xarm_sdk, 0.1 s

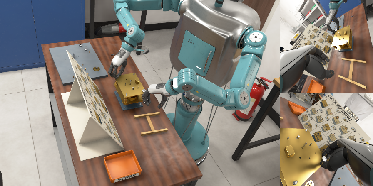R 518 -169 969, 5 0 -100, 100 6 5, 15, tips 15 32 123, 24 62 125, 5 61 124. L 559 123 1031, 0 0 -100, -42 91 0, 33, tips 16 -23 124, 21 -71 126, 4 -71 126. Base. Camera 1267 646 1892, -55 -48 -68, -73 67 12
right.set_servo_cartesian([517.8, -169.3, 969.5, 177.3, 0.4, 93.2])
right.set_gripper_position(133)
right.move_thumb(15.2, 31.5, 123.0)
right.move_index(23.8, 61.9, 124.7)
right.move_middle(5.3, 61.3, 124.4)
left.set_servo_cartesian([558.5, 123.3, 1030.9, 180.0, -0.3, -155.4])
left.set_gripper_position(295)
left.move_thumb(15.6, -22.7, 124.4)
left.move_index(20.9, -71.0, 125.7)
left.move_middle(4.2, -71.1, 125.5)
base.move(0.0, 0.0, 0.0)

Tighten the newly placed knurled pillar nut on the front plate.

right.set_servo_cartesian([517.2, -170.2, 969.5, 177.3, -0.1, 116.7])
right.set_gripper_position(132)
right.move_thumb(14.0, 31.6, 123.0)
right.move_index(23.7, 61.3, 124.7)
right.move_middle(5.3, 60.6, 124.4)
left.set_servo_cartesian([558.6, 123.2, 1030.8, 179.9, -0.3, -155.3])
left.set_gripper_position(300)
left.move_thumb(15.4, -21.9, 124.6)
left.move_index(20.9, -71.1, 125.9)
left.move_middle(4.2, -71.3, 125.6)
